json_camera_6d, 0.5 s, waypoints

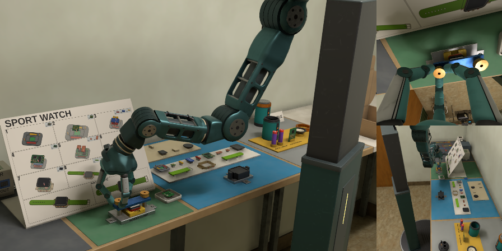R -191 207 1350, -4 94 32, 100 5 -2, 21, tips 0 -19 151, 17 10 152, -16 9 152. Base. Camera 694, 5 -95 -32
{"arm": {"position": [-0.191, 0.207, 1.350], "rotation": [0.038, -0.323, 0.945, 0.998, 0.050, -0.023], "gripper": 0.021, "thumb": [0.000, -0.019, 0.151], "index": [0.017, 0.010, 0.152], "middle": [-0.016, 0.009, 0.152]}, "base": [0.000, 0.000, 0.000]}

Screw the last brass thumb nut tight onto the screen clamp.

{"arm": {"position": [-0.192, 0.207, 1.350], "rotation": [0.907, -0.096, 0.409, 0.418, 0.306, -0.856], "gripper": 0.005, "thumb": [0.000, -0.012, 0.148], "index": [0.006, 0.004, 0.146], "middle": [-0.004, 0.003, 0.146]}, "base": [0.000, 0.000, 0.000]}
